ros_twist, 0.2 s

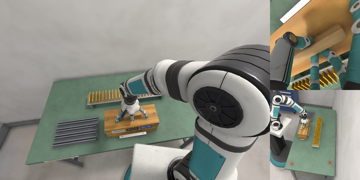R 347 259 156, -1 -1 -100, 96 28 -2, 18, tips 0 -20 146, 89 -29 145, 10 13 146, -10 12 146, -89 -29 145. Base. Camera 16 197 826, 61 7 -79, 12 -99 0

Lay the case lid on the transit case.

twist: {linear: {x: 0.000, y: 0.000, z: 0.000}, angular: {x: 0.00, y: 0.00, z: 0.00}}
gripper: {position: 0.003}
thumb: {thumb_x: 0.000, thumb_y: 0.008, thumb_z: -0.005}
index: {index_x: 0.000, index_y: 0.000, index_z: 0.000}
middle: {middle_x: 0.000, middle_y: 0.000, middle_z: 0.000}
ring: {ring_x: -0.001, ring_y: 0.000, ring_z: 0.005}
little: {little_x: 0.000, little_y: 0.000, little_z: 0.000}
cmd_vel: {linear: {x: 0.000, y: 0.000}, angular: {z: 0.00}}
